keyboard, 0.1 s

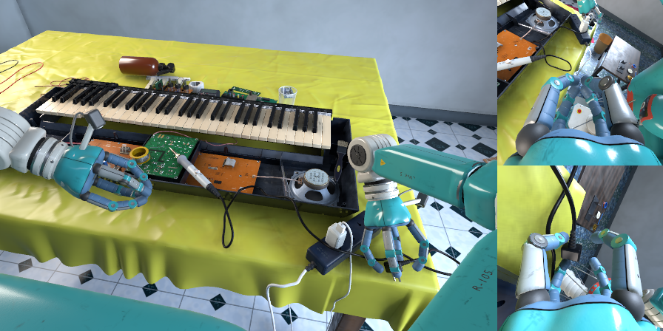R 284 522 318, 20 68 -70, -50 -54 -67, 47, tips 0 -30 123, 30 0 123, 0 30 123, -32 0 123. L -169 381 362, 87 50 -1, 45 -79 -43, 8, tips 0 11 123, 10 0 123, 0 -10 123, -10 0 123. Camera 559, 1 66 75, 100 -2 0

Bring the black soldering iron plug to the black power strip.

R> r1 s1 x1 L> x1
